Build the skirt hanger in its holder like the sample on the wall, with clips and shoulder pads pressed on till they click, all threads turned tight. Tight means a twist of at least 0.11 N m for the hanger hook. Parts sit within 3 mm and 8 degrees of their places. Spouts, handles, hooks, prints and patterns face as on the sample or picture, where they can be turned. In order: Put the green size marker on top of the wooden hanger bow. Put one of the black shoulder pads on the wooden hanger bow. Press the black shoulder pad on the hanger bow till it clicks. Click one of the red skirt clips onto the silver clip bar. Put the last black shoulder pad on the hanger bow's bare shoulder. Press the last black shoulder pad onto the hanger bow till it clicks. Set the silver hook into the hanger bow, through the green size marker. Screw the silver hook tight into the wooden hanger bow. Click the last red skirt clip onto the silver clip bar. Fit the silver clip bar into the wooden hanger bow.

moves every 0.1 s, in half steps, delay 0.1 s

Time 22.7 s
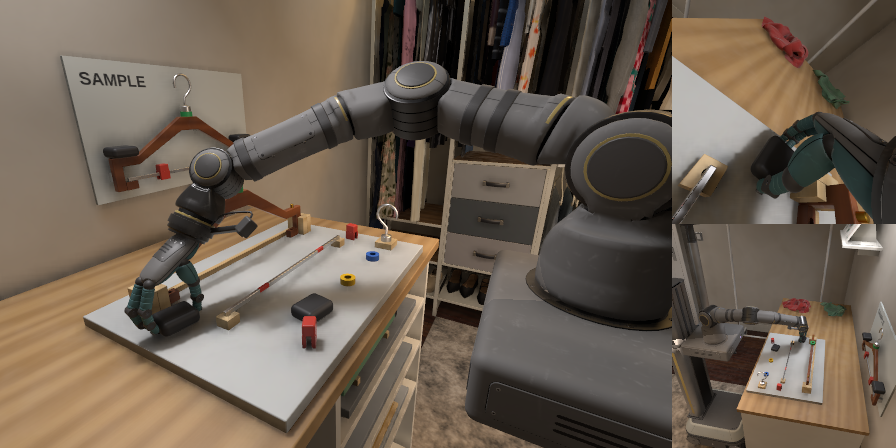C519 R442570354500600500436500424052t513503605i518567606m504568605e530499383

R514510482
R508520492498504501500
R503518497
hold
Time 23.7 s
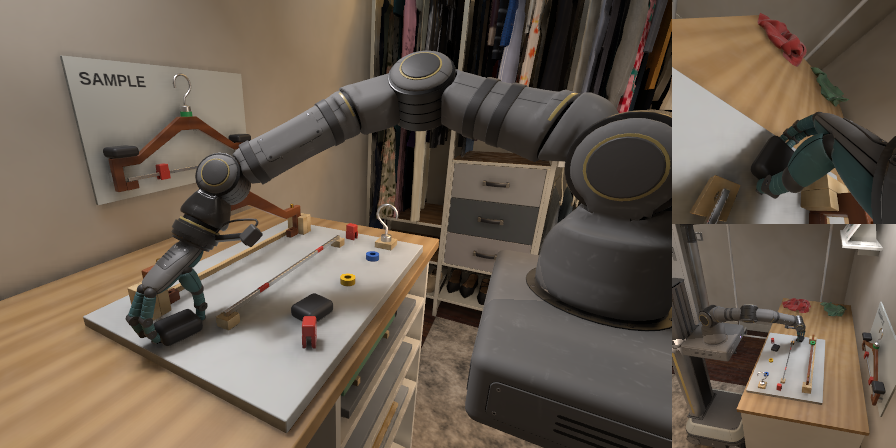C519 R444571351500600500432500427052t513503605i518567606m504568605e532496383

Rt500499500i500502500m500502500
R501502502t500498500i500503500m500503500
Rt500498500i500503500m500503500
Rt500494500i500510500m500510500
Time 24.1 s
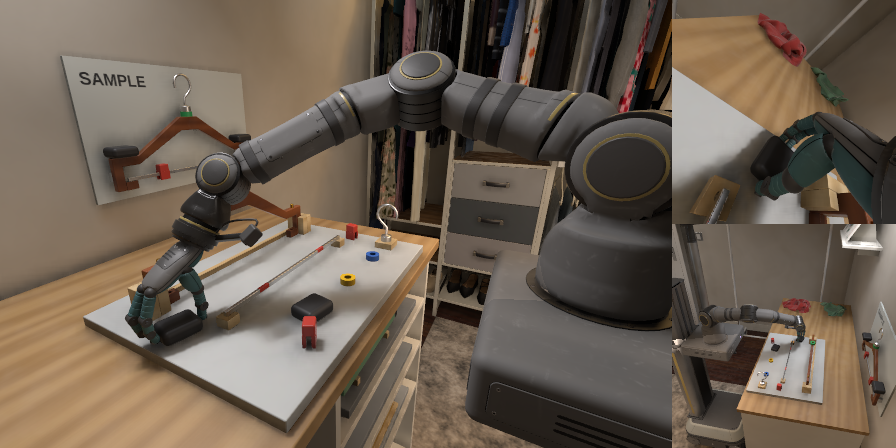C519 R444571351500600500432500427056t513501605i518569606m504569605e532496383

Rt500496500i500510500
Rt500499500
Rt500503500
R500492500500502500500
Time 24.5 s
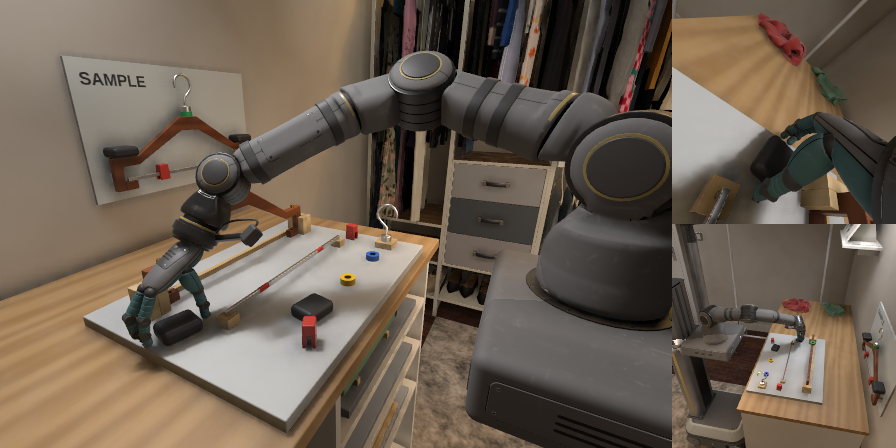C519 R444571351500600500432500427070t513496605i518579606m504579605e532496383

R500474500500506500500
R500462500500516500500
R501462502500528500500
R501470502500540500500t500504500i500496500m500495500
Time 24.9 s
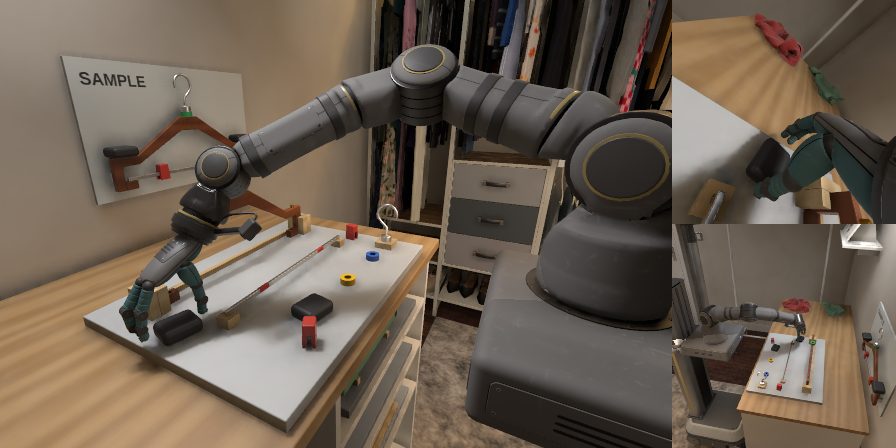C519 R444568351500600500430500429068t513499605i518580606m504579605e532493383

R500476500500546500500
R500482500500548500500t500504500m500496500
R500484500500548500500t500501500i500501500m500499500
R498488501500548500500t500505500i500497500m500498500
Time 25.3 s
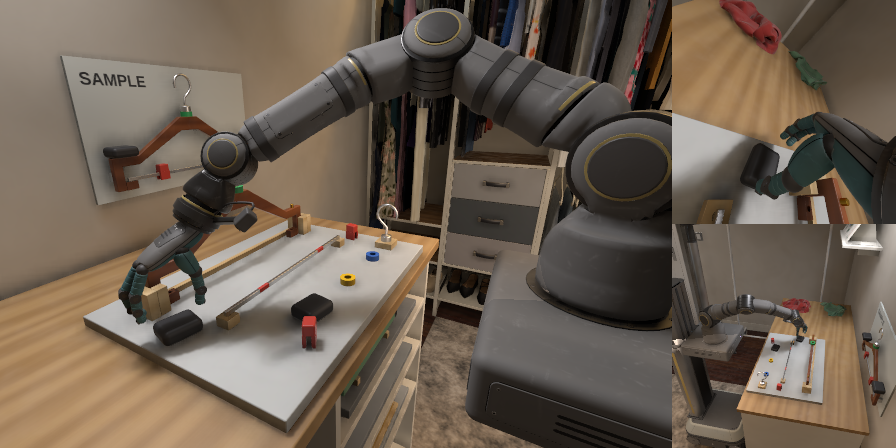C519 R444563351500600500414500448060t513503605i518576606m504575605e535483378

R499488502500548500500t499500500i500501500m499500500
R498490501500548500500t500504500i500498500m500498500
R500490500500550500500t500499500m500501500
R500492500500550500500
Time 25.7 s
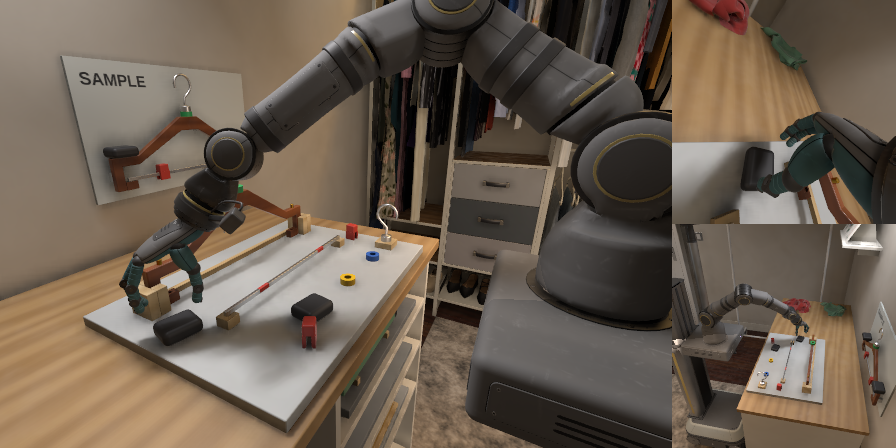C519 R444561351500600500403500474058t513505605i518576606m503574605e535474368

R501492502501550502500m500501500
R501494502501548502500
R501496502500548500500
R499498502500544500500
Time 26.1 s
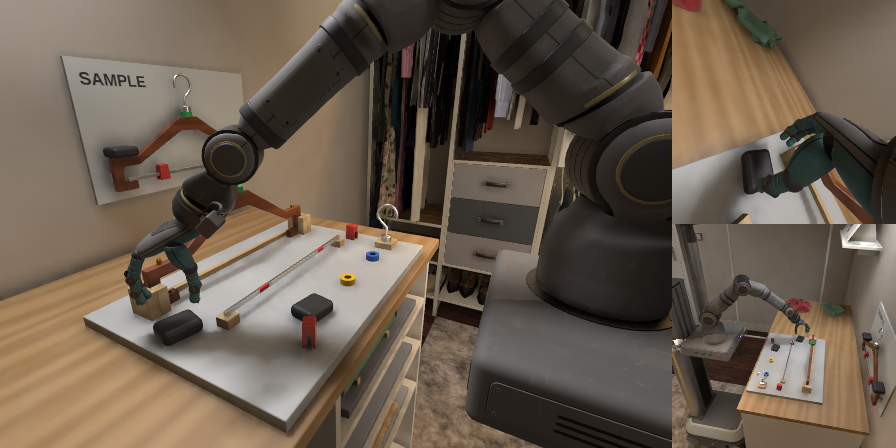C519 R444559351500600500400500503058t513504605i518575606m504575605e534469353

R499498502500538500500
R499500502500534500500
R501504502502536499500
R501506502502540499500
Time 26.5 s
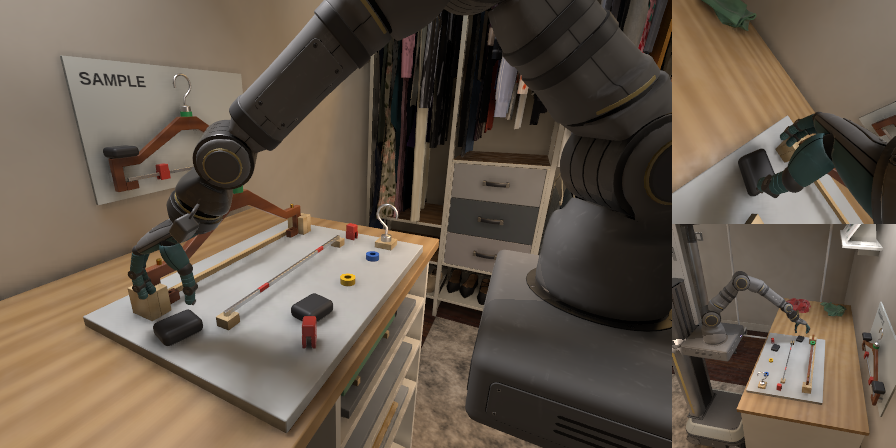C519 R444559351500600499404500527058t513504605i518575606m504575605e534468341

R500506500502544499500
R501506502500546500500
R501508502500546500500
R501510502500542500500
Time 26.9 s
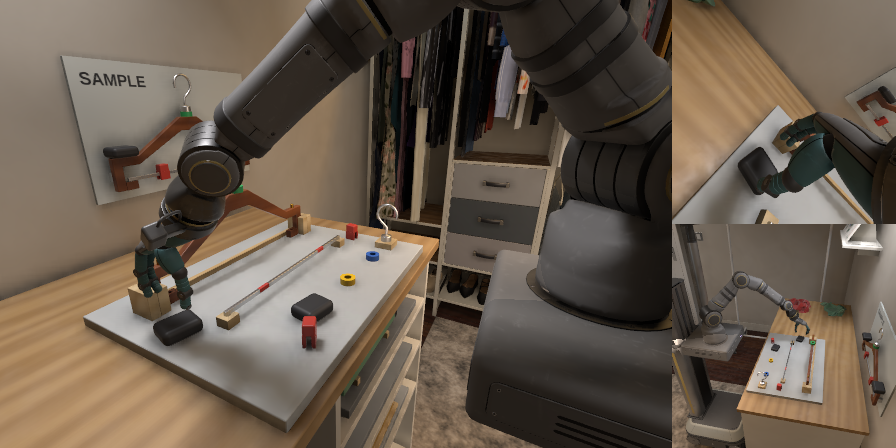C519 R443559351500600500413500549058t513504605i518575606m504575605e533471330

R500510500500534500500
R501506502501522502500
R501504502
hold
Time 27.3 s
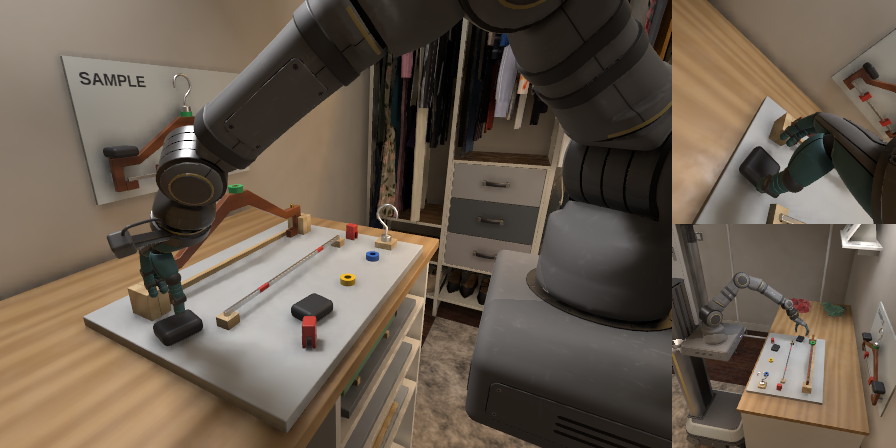C519 R443560351500600500426500567058t513504605i518575606m504575605e532475324

hold
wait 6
R501502504
hold
R501502504499502498500
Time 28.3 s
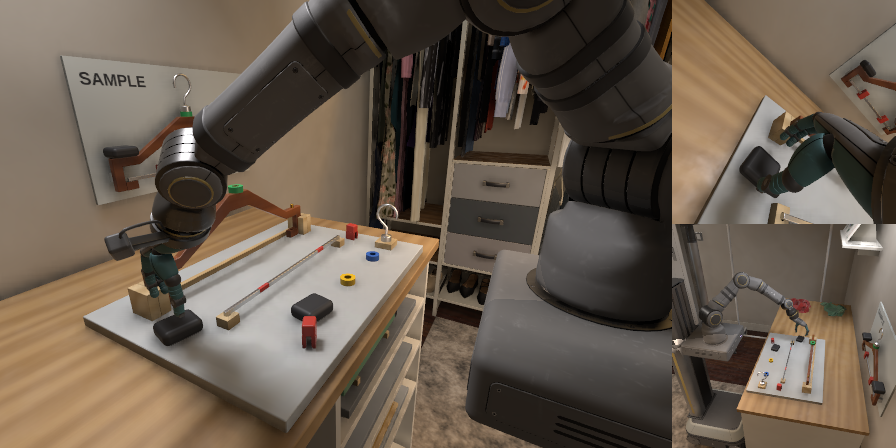C519 R443561351499600500426499568058t513504605i518575606m504575605e532475323

hold
hold
hold
R503516503500498500500
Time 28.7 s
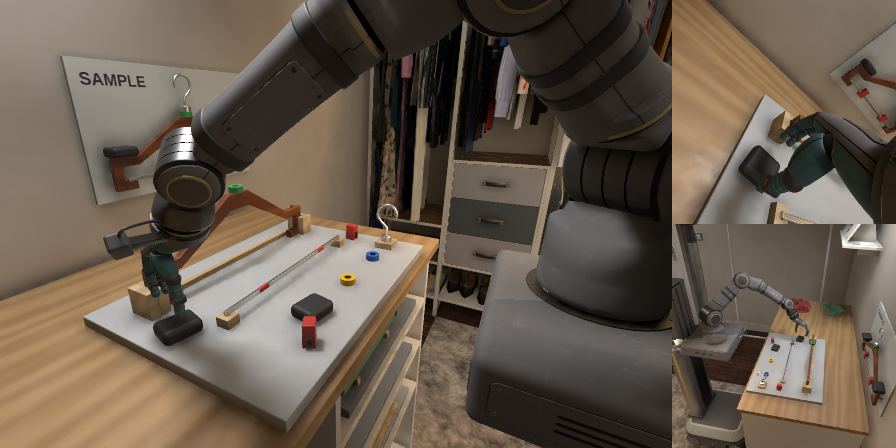C519 R444561352500600500427500568058t513504605i518575606m504575605e531475323

R504532505
R505546505
R504550505
R503546503
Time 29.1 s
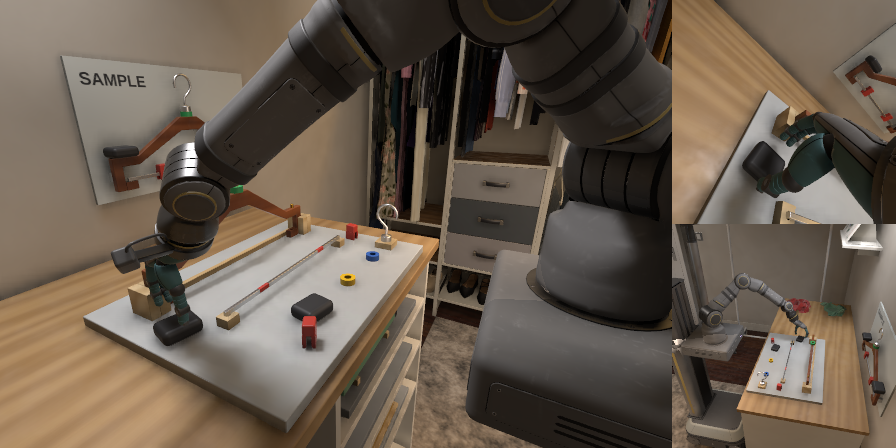C519 R444565352500600500426500568058t513504605i518575606m504575605e530477323

R503540503
R501526502
hold
hold
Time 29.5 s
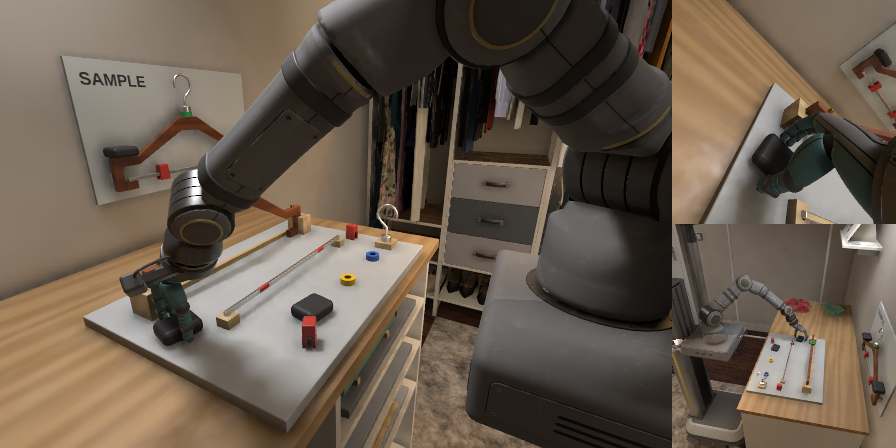C519 R444571352500600500426500568058t513504605i518575606m504575605e528481322

Rt500502500i500499500m500497500
Rt500504500i500497500m500495500
Rm500495500
Rt500504500i500496500m500495500
Rt500504500i500496500m500495500
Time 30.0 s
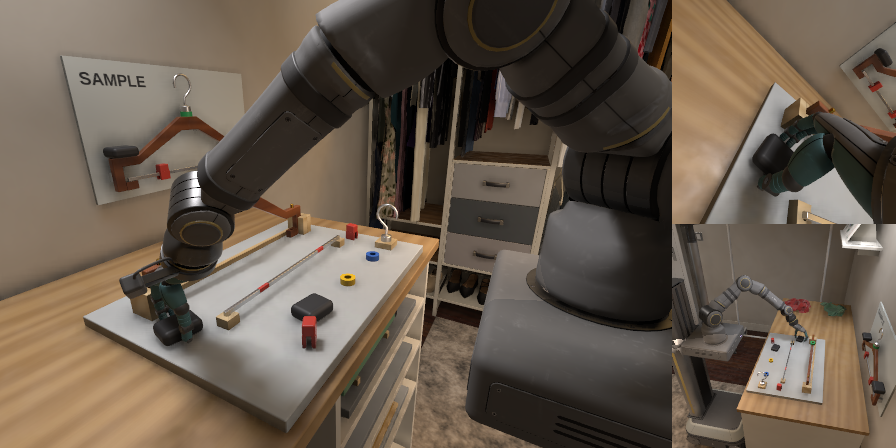C519 R444571352500600500426500568052t513507605i518573606m504571605e528481322

Ri500496500m500495500
Rt500504500i500496500m500495500
Rt499499500i500496500m499500500
Ri500495500m500501500
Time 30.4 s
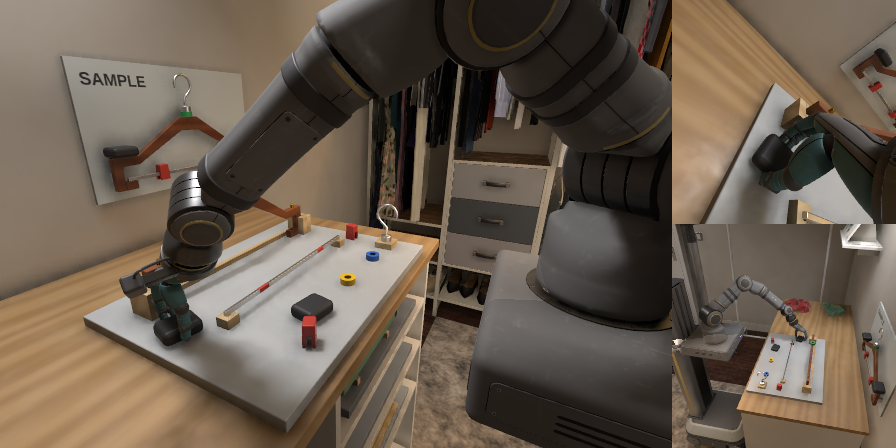C519 R444571352500600500426500568045t513510605i518568606m504566605e528481322

Ri500495500
Ri500499500m500499500
Rt501505499i500498499m500498499
Rt501510499i500496499m500496499
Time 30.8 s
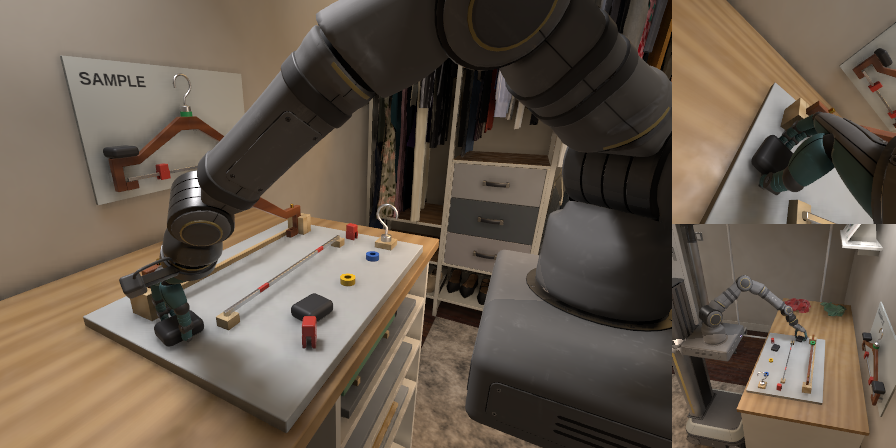C519 R444571352500600500426500568045t512508605i518565606m503567605e528481322

Rt501513499i500493499m500496499
Rt501511499
Rt501511499i499491499m500495500
hold
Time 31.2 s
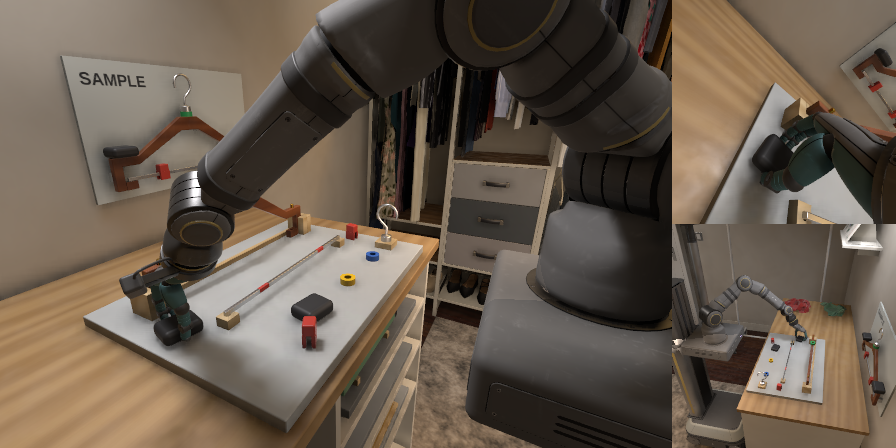C519 R444571352500600500426500568042t513511604i518565605m503565605e528481322

hold
R501480504500498500500i500492499
R504456505
R505422519500492500500
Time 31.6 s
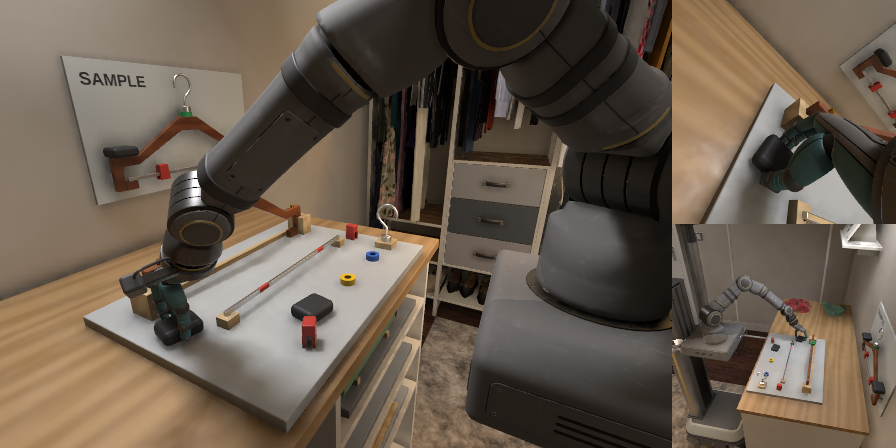C519 R444571352500600500426500567041t513510604i517564605m503565606e528480322

R507404533500488500500
R489396551500482500500
R469404560500480500500
R452422561500482500500
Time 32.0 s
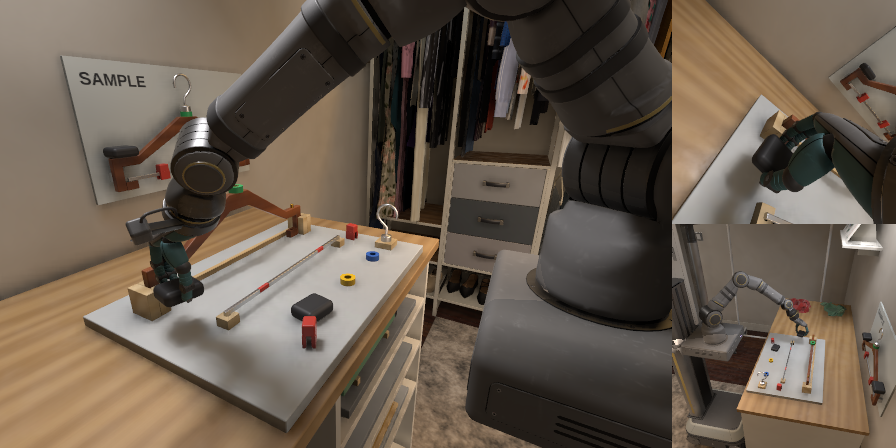C519 R445556356500600500422500563041t513510604i518564605m503565606e533471328

R448444558500484500500
R446470554500484500500
R448492552500482500500
R461520538500482500500
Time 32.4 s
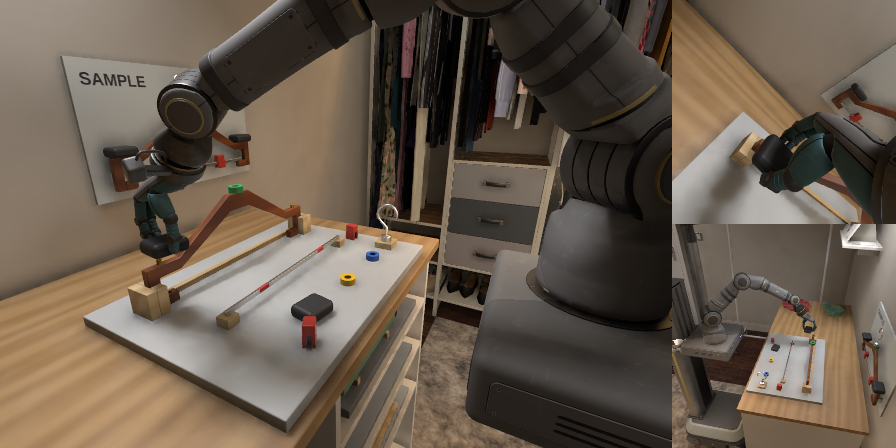C519 R436545366500600500416500555041t513510604i518564605m503565606e531471339

R475536523500486500500
R490534509499492502500t500512499m500496499
R497520505499496502500
hold
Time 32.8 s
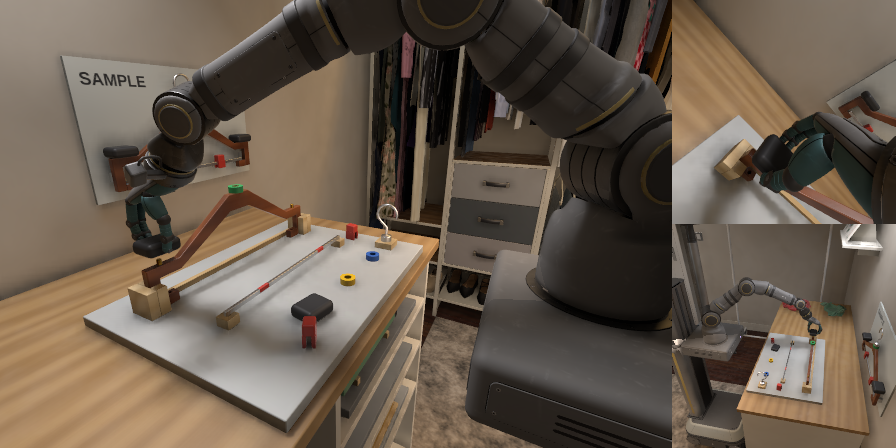C519 R431549371501600500412500547041t513510604i518564605m503565606e527476345

hold
hold
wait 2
R500506500
R498510501
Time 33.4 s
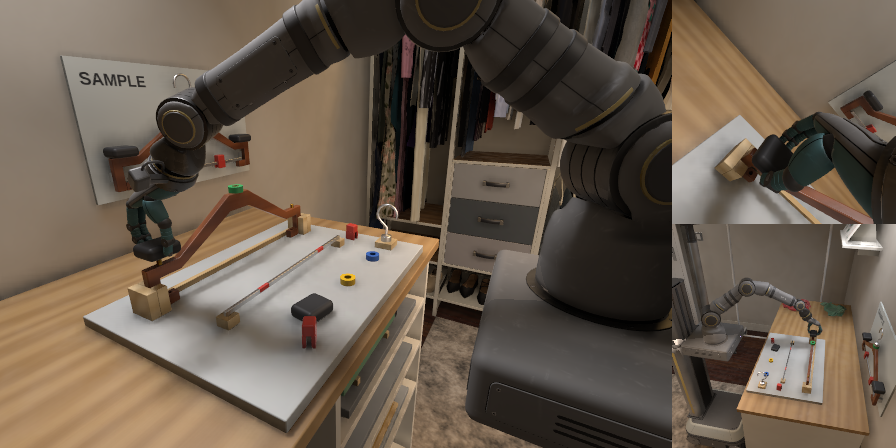C519 R431549371500600500411500546041t513510605i518564605m503565606e527476345

R498514501
R499514502
R501516502
R501514502
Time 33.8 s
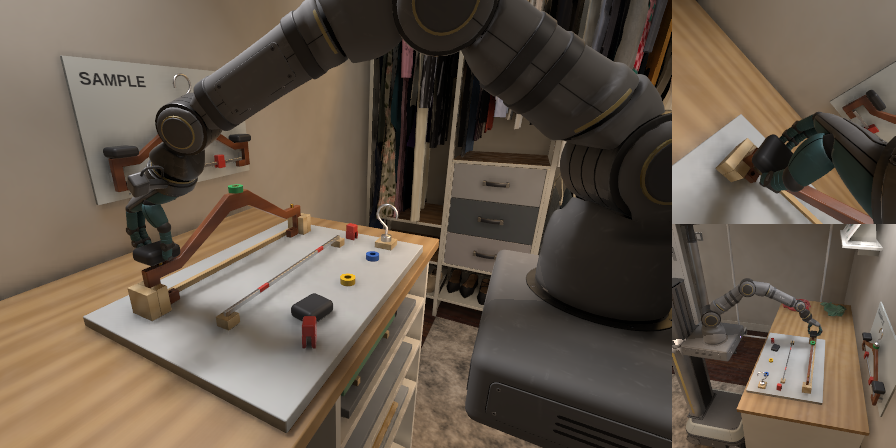C519 R430551371500600500411500546041t513510605i518564605m503565606e526477345

R501512502
hold
hold
hold
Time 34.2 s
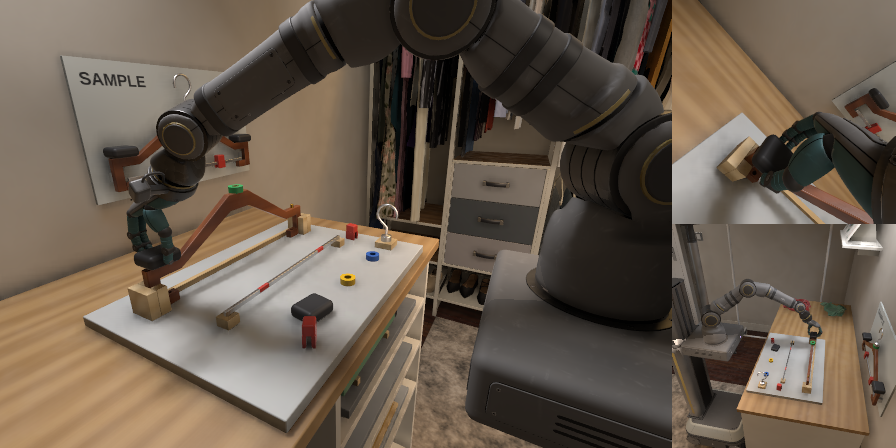C519 R430553371500600500411500546042t513510604i518564605m503565605e526478345

Rt500509499i500494499m500497499
Rt500503500i500498500m500499500
Rt500499500i500501500m500501500
Rt500499500i500502500m500501500
Rt500498500i500502500m500502500
Rt500498500i500502500m500503500
Rt500495500i500507500m500507500
Rt500496500
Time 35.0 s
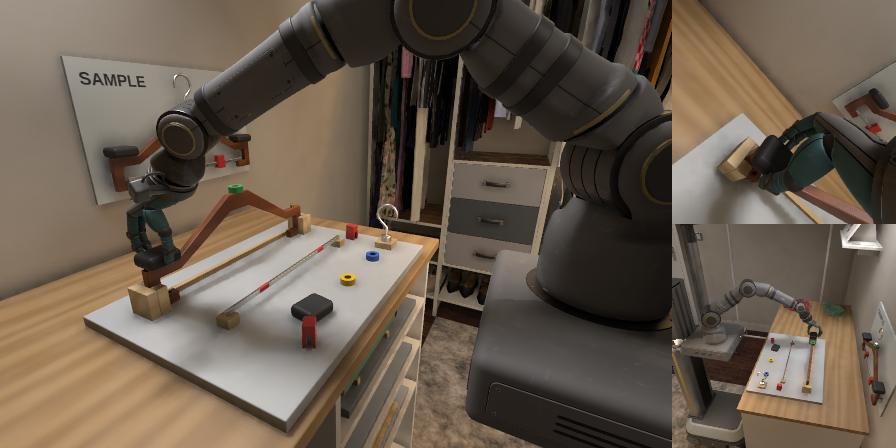C519 R430553371500600500411500546047t513507605i518567606m503567606e526478345

Rt500498500
hold
R502498501t500501500
R506482498
R511466495
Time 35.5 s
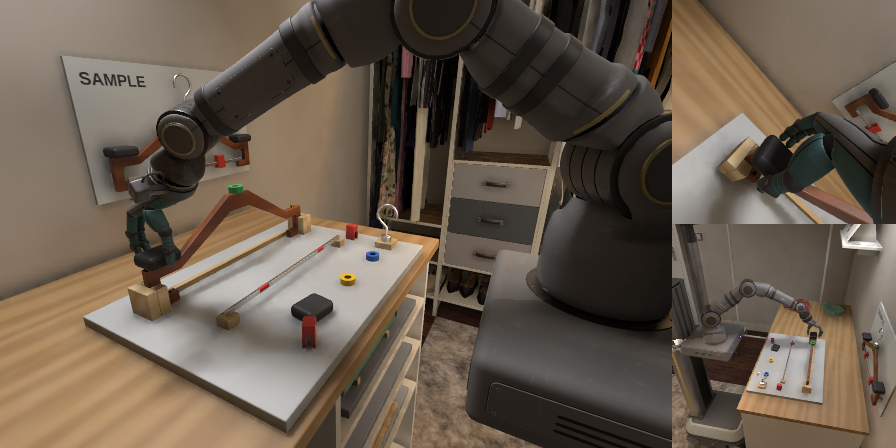C519 R430553371500600500411500546056t512505605i518573606m503573606e526478345

R528466488
R542478480
R542498480
R533512485
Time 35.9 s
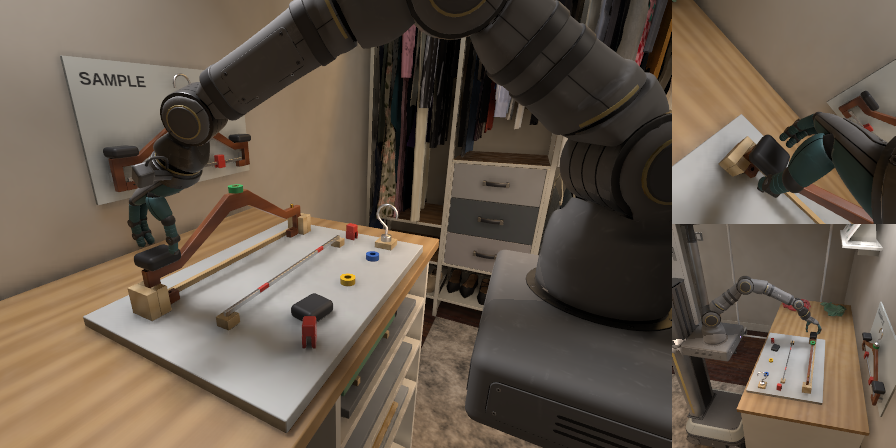C519 R434548369499600500411500546055t512505605i518573606m503573606e530473344

R517524493
R508528498
R502528499
R502534499m501500500
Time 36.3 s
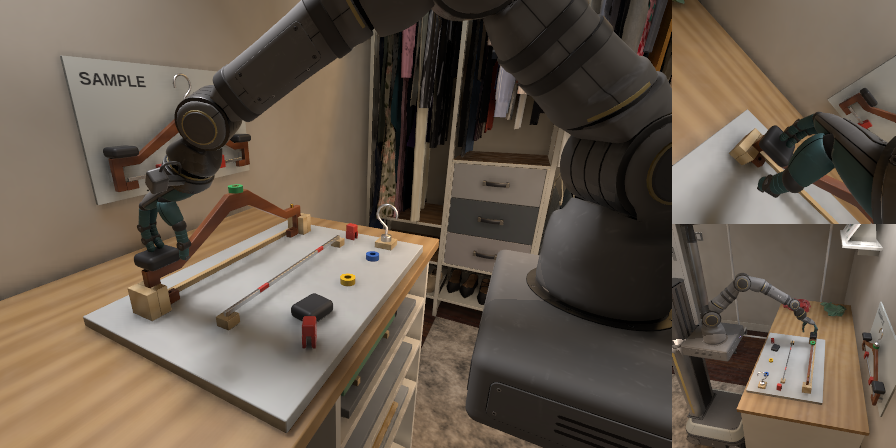C519 R438549367499600500411499547055t512505605i518573606m503573605e532470342

hold
Rm501500501
R502530499
hold
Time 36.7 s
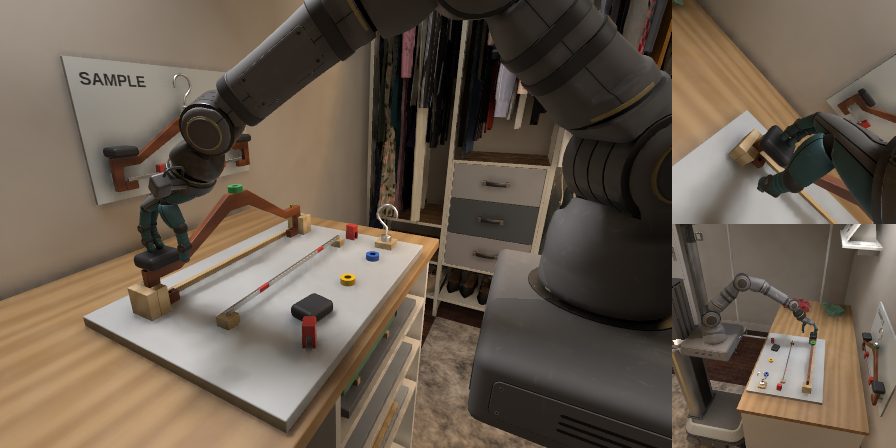C519 R438550367496600501412496547056t512505605i518574605m503573604e532470341

hold
R502518499m501500502
R502508499i499499500
R502498499
R502488499
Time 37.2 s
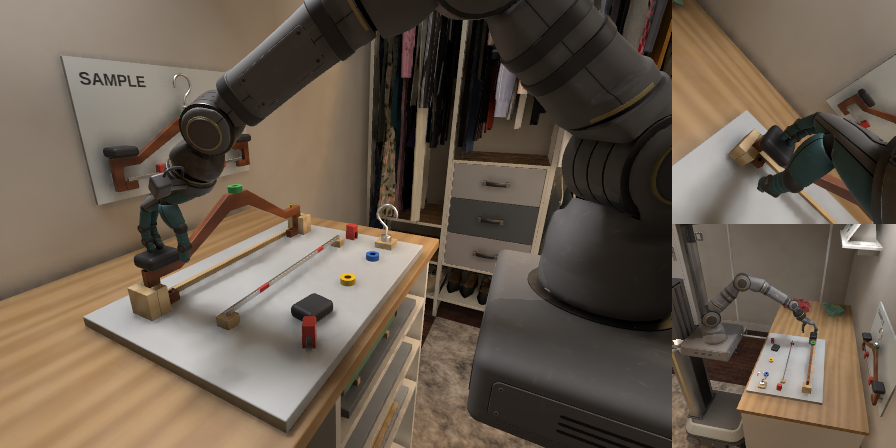C519 R438550367497600501412497547056t512505605i518574605m503573605e532470341

R500478500m501500501
R501468502i501500500
R501464502m500500499
R502468501
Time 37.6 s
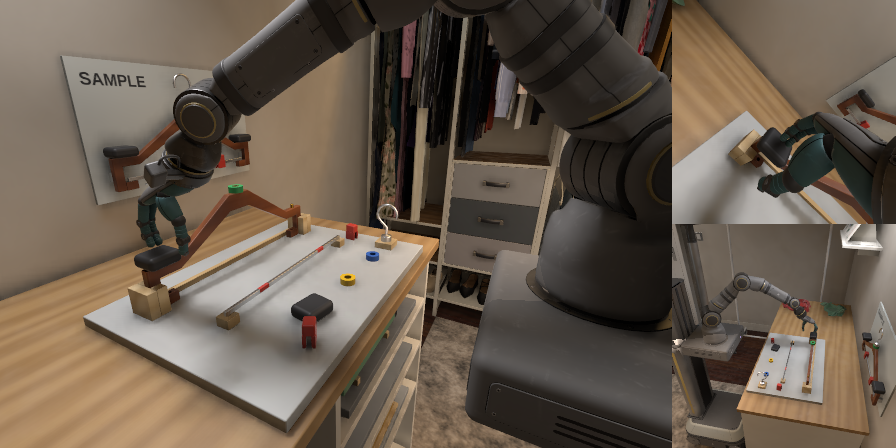C519 R438546367499600500411499547055t512505605i517573605m504573606e533469342

R500478500
hold
hold
hold
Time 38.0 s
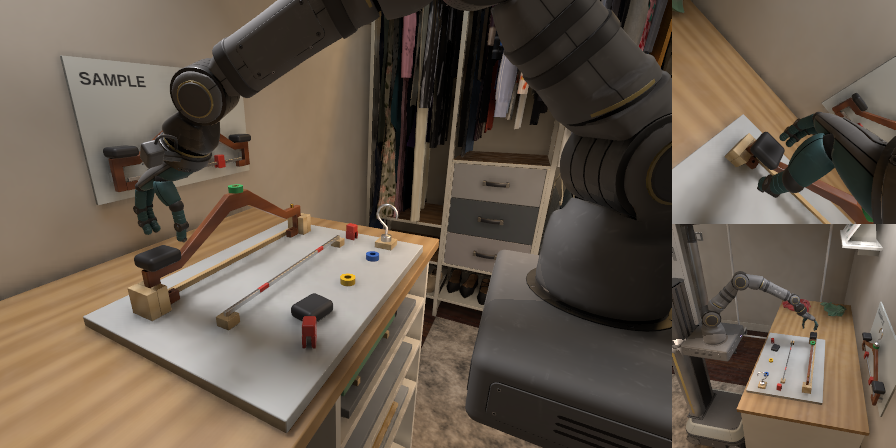C519 R438542367500600500411500546055t512505605i518573605m504573605e534468342

hold
R500502500
R497502497 B500497500
R495502489 B500494500
R491504484 B500490500
R490502478 B500488500
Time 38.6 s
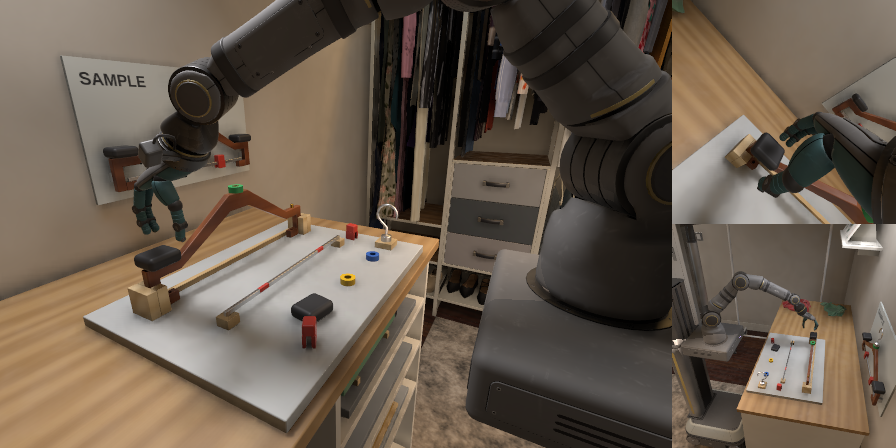C519 R438542367500600500411500546055t512505605i518573605m504574605e534468343

R486502473 B500486500
R484502473 B500485500
R484504471 B500485500
R484502473 B500486500
